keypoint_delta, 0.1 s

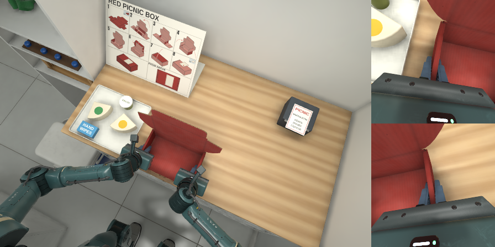R 47 937 149, 29 76 58, 91 -4 -40, 11. L -156 941 236, 22 80 55, 91 4 -41, 11. Base. Camera 967, 0 94 34, 100 0 0

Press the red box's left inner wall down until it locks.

R493518501514501494506499497 L504522496490493515498491511 B500500500
